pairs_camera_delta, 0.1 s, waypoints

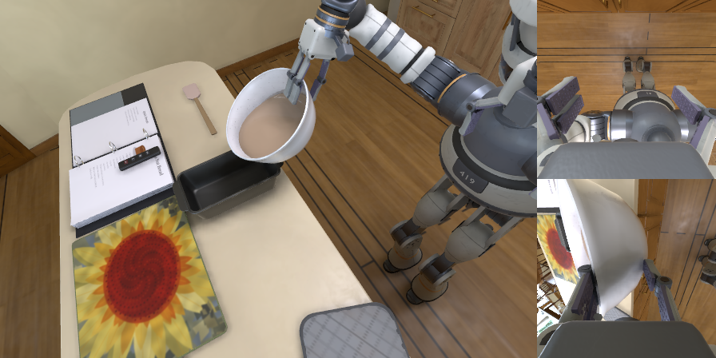R 79 -197 682, -27 71 65, 87 -12 48, 48. L 347 -30 447, 13 59 80, -43 -69 58, 120. Camera 656, -13 -59 -80

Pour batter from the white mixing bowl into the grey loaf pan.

R: position x=-4 y=-4 z=-8 rotation rx=+0.6 ry=+0.5 rz=-0.5 grip=-5 | L: position x=+1 y=+0 z=+0 rotation rx=+0.0 ry=-0.1 rz=+0.0
